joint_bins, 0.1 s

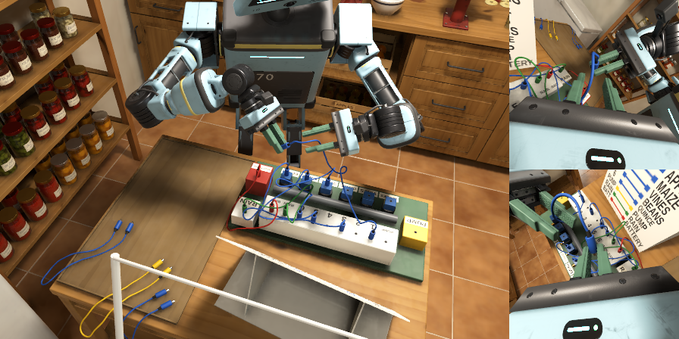R joints 104 27 -60 114 -114 78 31, 521 0 263, 47 54 -70, 76 -65 0, 13. L joints 79 31 -29 101 -74 72 -6, 522 71 281, 4 -95 -30, -85 -19 49, 34. Torso joints 420. Base. Camera 1311 -75 1023, -68 0 -73, 0 100 1

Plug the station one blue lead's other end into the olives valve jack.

128 128 128 128 128 128 128 0 128 128 128 128 128 128 128 78 128 128 128 128
